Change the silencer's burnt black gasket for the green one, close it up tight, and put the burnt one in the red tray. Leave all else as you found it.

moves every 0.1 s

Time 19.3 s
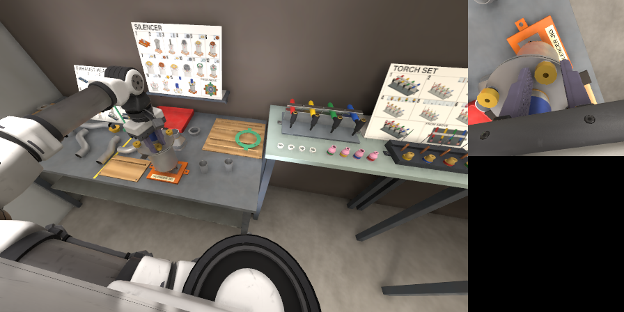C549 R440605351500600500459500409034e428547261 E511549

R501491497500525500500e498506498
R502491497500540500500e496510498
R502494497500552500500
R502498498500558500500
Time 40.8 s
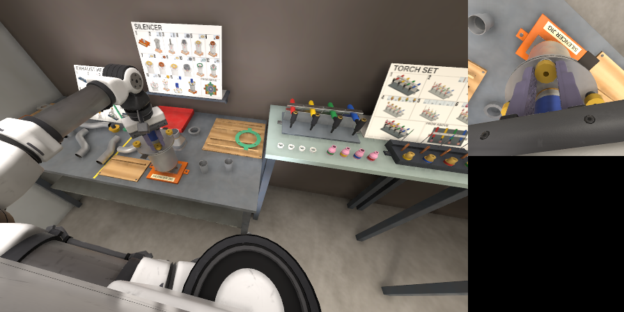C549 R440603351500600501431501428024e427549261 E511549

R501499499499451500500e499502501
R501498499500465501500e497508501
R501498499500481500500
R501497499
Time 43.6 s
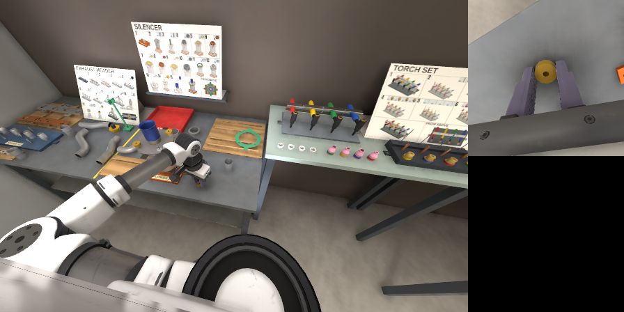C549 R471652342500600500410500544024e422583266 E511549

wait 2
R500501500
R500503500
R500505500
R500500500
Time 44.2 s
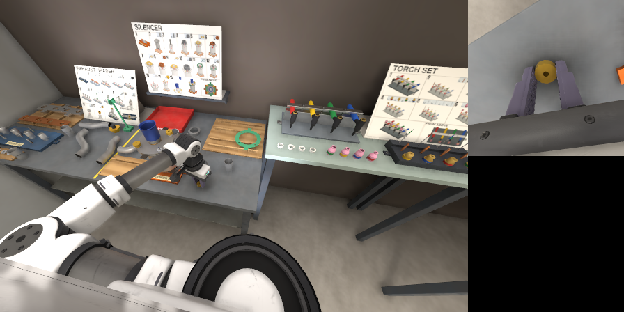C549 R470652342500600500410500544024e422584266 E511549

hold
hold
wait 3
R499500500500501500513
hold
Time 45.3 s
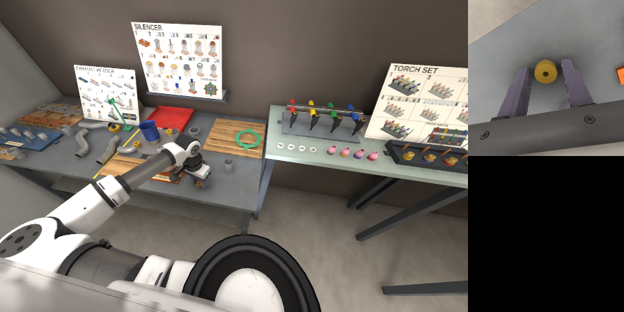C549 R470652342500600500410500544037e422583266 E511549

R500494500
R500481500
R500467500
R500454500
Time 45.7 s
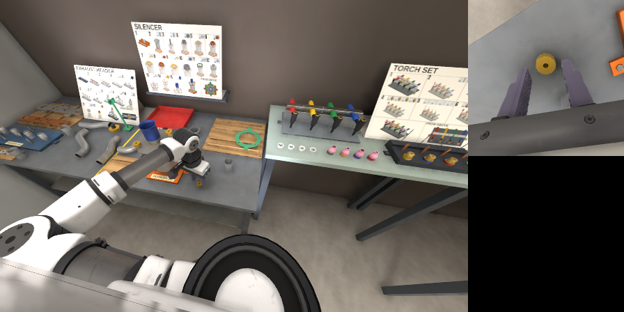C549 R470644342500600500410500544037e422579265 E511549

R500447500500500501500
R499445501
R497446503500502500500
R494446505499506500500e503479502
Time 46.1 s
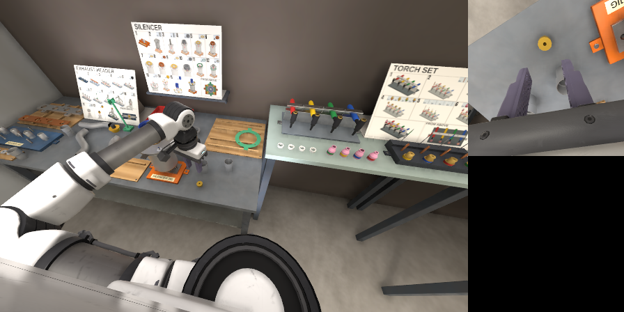C549 R470624342499600500411499545037e423567265 E511549

R490447507499511500500
R485450511500516500500
R479453516500523500497e506477505
R473458520499529500500e509473509
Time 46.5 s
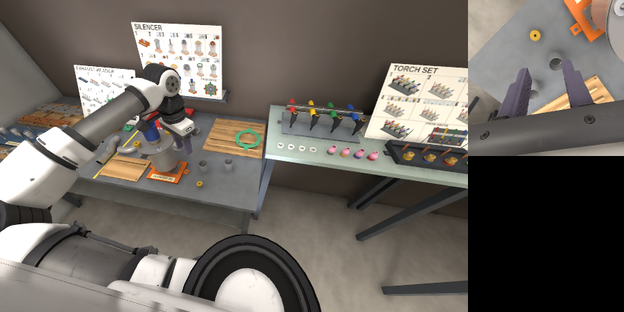C549 R464600347500600500424500565037e425559267 E511549

R468464524500535500500e510474510
R463470527500540500500
R460474529500543500500
R460477530500544500500e510491523
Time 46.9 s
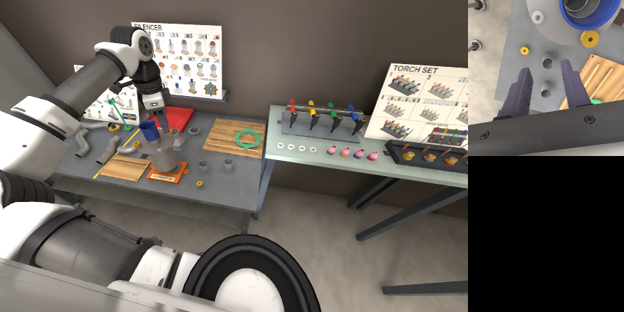C549 R449585358501600499470501595034e429553273 E511549

R459479530500545501500e513486524
R458479530500545501500e515491529
R460487529500543500500
R465500526500538501500
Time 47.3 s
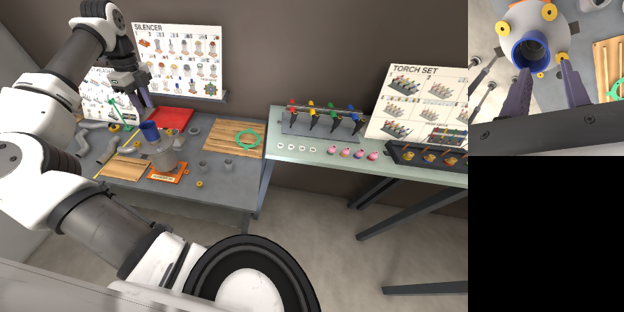C549 R434578369501600499526501596034e435549285 E511549

R472517521501531501500
R480535515501523501500
R486543510500514501500
R493537504500507501500
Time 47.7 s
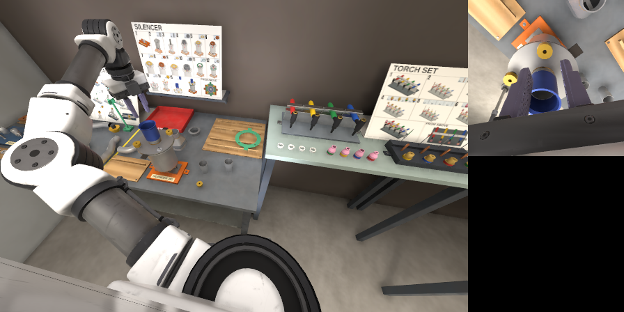C549 R423589377500600500564500577034e436556291 E511549

R498524501
R500511500
R500503500500500500500
hold
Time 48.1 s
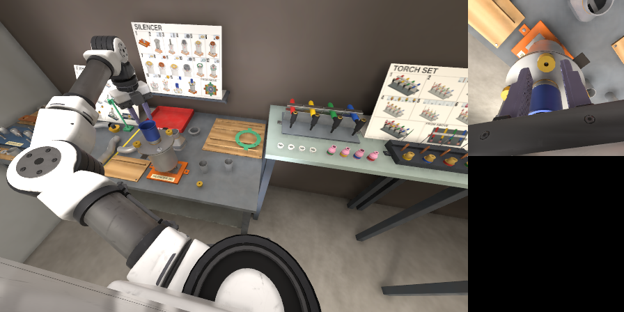C549 R422595377500600500566500576034e434559290 E511549

hold
R502508498
R503515497
R503517497
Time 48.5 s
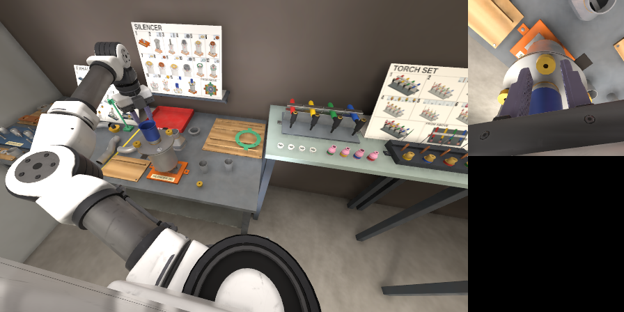C549 R423599376500600500566500576034e433561289 E511549

R502515497
R501514498
R501512500
R500507500
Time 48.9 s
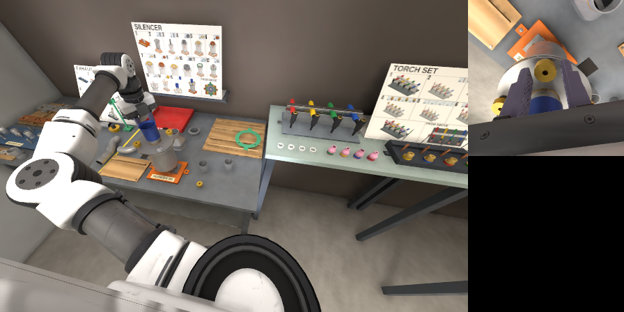C549 R424605376500600500565500576034e432564287 E511549

R500503500
hold
R500500500500500500465
hold
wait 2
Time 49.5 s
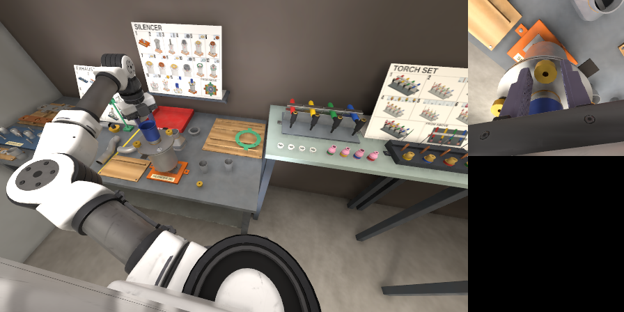C549 R424605376500600500565500576027e431564287 E511549

hold
hold
hold
hold
R500500500500488500500
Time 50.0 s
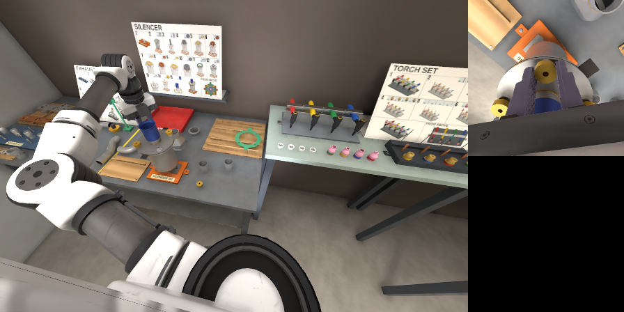C549 R424605376500600500564500577024e431564287 E511549

R500500500500474500500
R500500500500458500500
R500500500501447500500
R500500500501441501500
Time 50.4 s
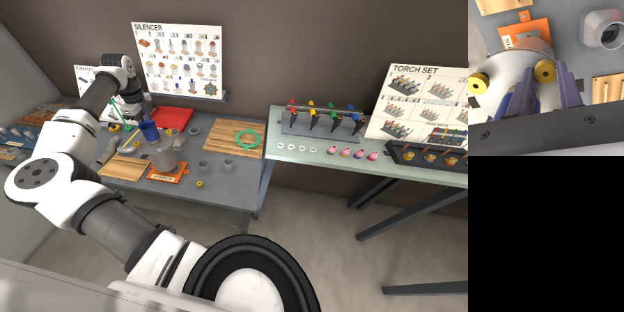C549 R424605376500600500516500599024e431563287 E511549

R500500500500440501500
R500500500500440500500
R500500499501441500500
R500500499501441501500
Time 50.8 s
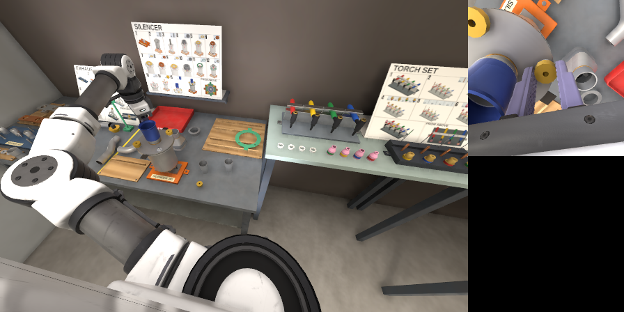C549 R424605376500600500427500568024e432562287 E511549

R500500499500440501500
R500500499500440501500
R500500499500440501500
R501500498500440501500
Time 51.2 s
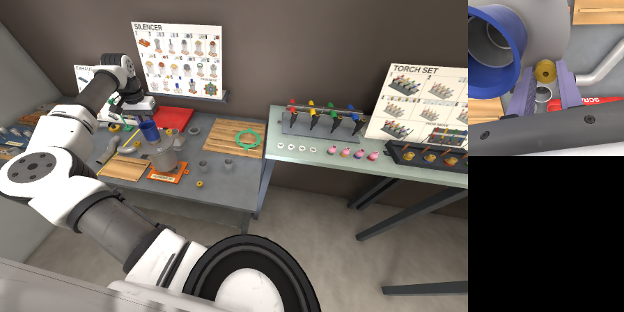C549 R423605376500600500400500498024e432560287 E511549

R501500498500440501500
R501500498500440501500
R501500498500440500500
R501500498500441500500
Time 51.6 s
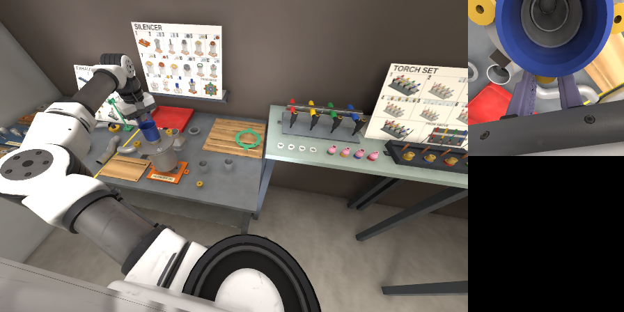C549 R423605376500600500446500416024e432558286 E511549

R502500499500441500500
R502500499500440500500
R502500499500440500500
R502500499500441500500
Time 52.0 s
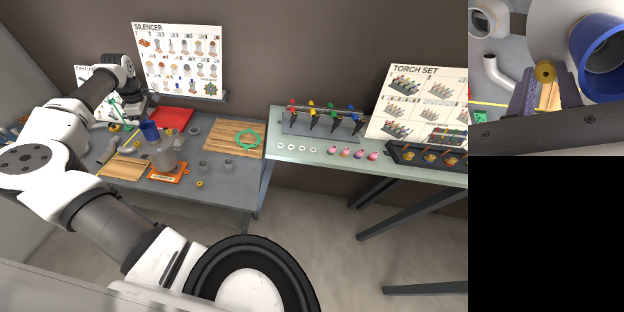C549 R423605376500600500520500402024e433555286 E511549

R502500499500441500500
R502500499500440500500
R501500500500442500500e502496500
R501500500500452500500
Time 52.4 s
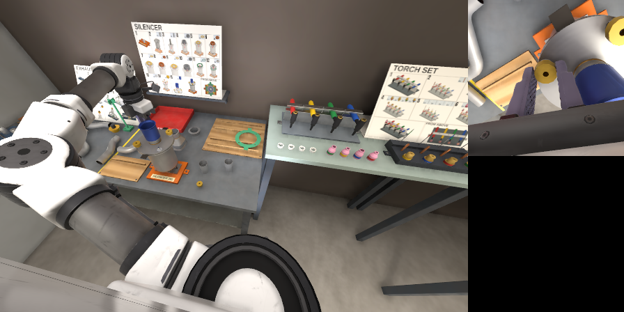C549 R423605376500600500591500459024e434552286 E511549

R501500500500465501510
R501500500500481501500
hold
hold
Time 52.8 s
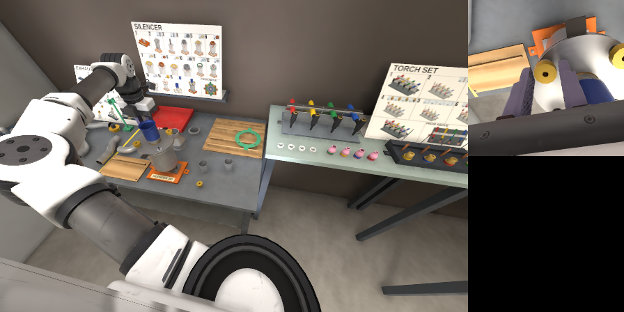C549 R423605376500600499598500482030e435551286 E511549

hold
hold
R500499500500502500500
R499495501500512500500
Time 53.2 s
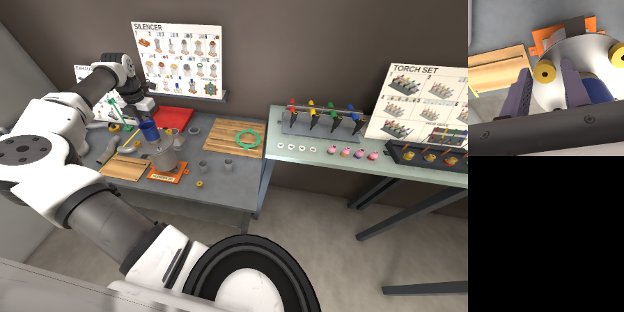C549 R424605376500600499598500481034e435551286 E511549

R498491503500525500500
R498492504500541499500
R498495504500553499500
R498498502500559500500
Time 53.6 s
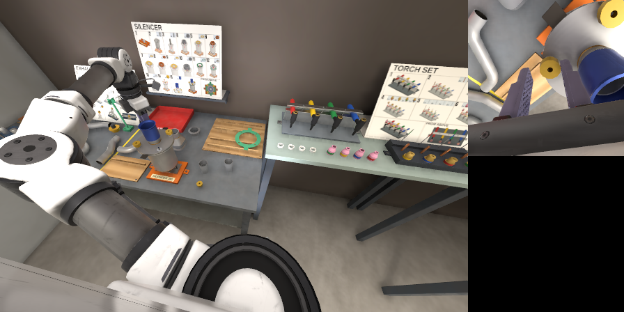C549 R423601377500600500566500425034e435552288 E511549

R499499501500560500500
R500500500500560500500
R500500500500559500500
R500500500499559500500
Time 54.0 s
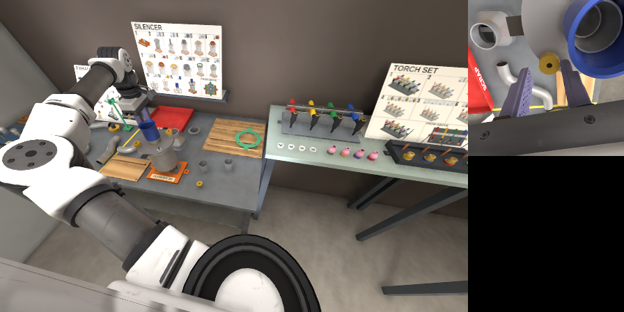C549 R422601377500600500485500401034e434554288 E511549

R500500500499560500500
R500500500500560499500
R500500499500560499500
R500500500500560500500
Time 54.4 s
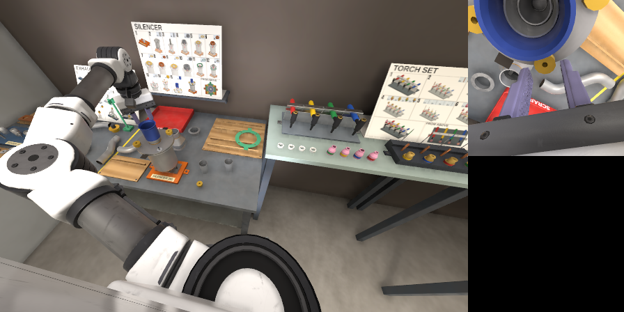C549 R423601377500600500420500439034e434557288 E511549

R500500501500560500500
R500500500499559500500
R500500500499559500500
R500500500500560499500
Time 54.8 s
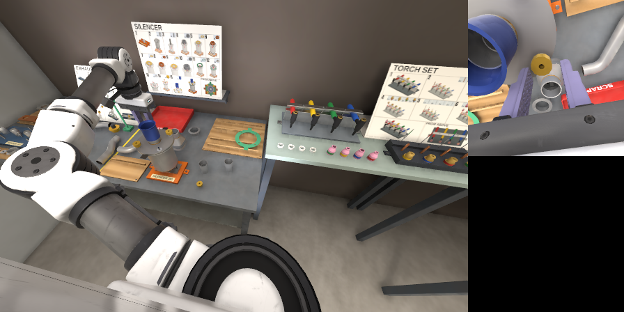C549 R423601377499600500402500522034e433558289 E511549

R500500500500560499500
R500500500500560500500
R500500500499560500500
R500500500499559500500
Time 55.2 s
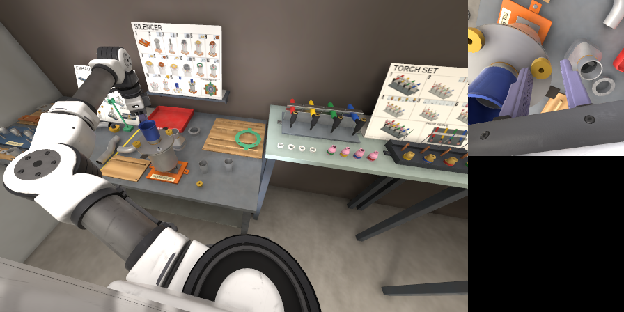C549 R422601377500600500455500589034e433560289 E511549

R500500500500559500500
R501502498500560499500
R502504497499558499500
R503507497499547500500
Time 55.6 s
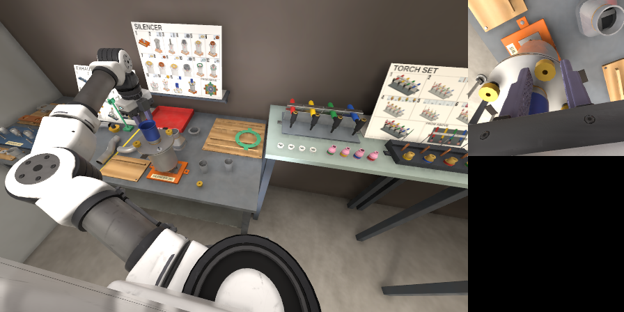C549 R423602376500600500546500589034e432562288 E511549

R502509497500534500465
R501507498500519500500
hold
hold
